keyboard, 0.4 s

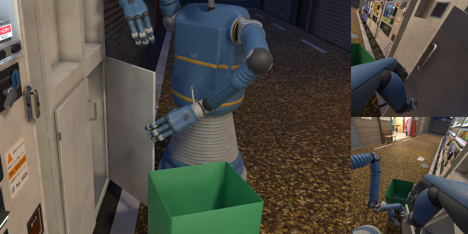R -119 291 1793, 31 93 20, 15 16 -98, 41, tips 26 41 198, 37 108 200, 7 108 200, -22 108 194. L -89 742 1767, -78 52 34, 40 -1 92, 61, tips 27 -32 198, 37 -118 200, 7 -119 200, -23 -122 194. Camera 1355, 1 36 93, 100 -3 0

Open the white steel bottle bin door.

R> a1 w1 L> d47 w69 i2 e9 j1 x1 middle 0 1 0
